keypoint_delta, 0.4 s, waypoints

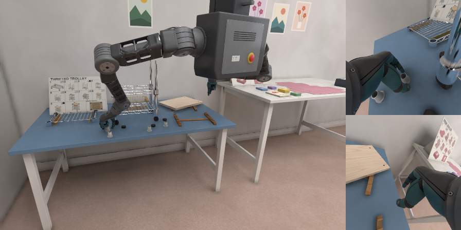R 301 360 1521, -5 100 4, 39 -2 92, 25, tips 15 19 124, 15 75 126, 6 44 74, -10 40 66. L -404 504 1136, -7 96 27, 97 0 25, 25, tips 15 -19 125, 15 -74 126, 6 -44 75, -10 -40 66. Base. Camera 529, 1 34 94, 100 -2 0

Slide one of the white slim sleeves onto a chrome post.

R500500500502500504498500496t500500500i500500500m500500499r500500499 L500500500488500497512500503t500491500i500510500m500500500r500500500 B500501500
